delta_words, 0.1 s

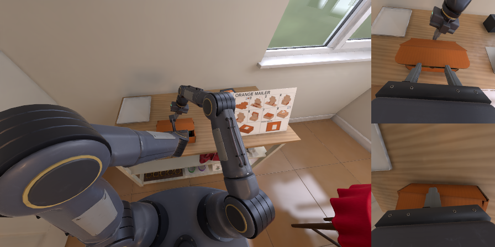R -69 646 580, -31 95 -2, 94 31 11, 0. L -50 535 371, -8 70 71, 99 0 11, 60. Base. Head -6 51. Camera 730, 0 78 63, 100 0 0

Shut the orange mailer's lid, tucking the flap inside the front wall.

R down 2 near 3 tipnear 1 open 1 L left 2 down 31 away 4 tipaway 6 tipleft 1 B500500500
